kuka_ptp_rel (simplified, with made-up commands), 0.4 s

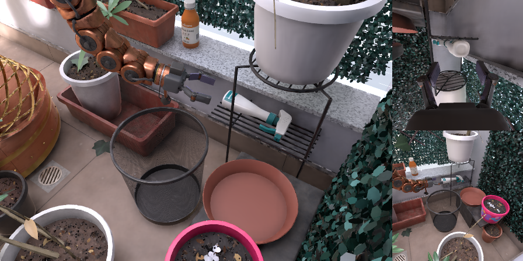R joints 26 25 -11 22 21 -20 -5, 820 -238 323, 89 -38 -24, 37 93 -7, 78. Torso joints 121. Camera 651 -895 919, 12 65 -75, 98 -20 -1

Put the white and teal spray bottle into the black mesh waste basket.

PTP_REL {A1 1.11, A2 -0.22, A3 -1.20, A4 0.02, A5 1.18, A6 0.19, A7 0.34}
SET_torso({t1 -26.2})
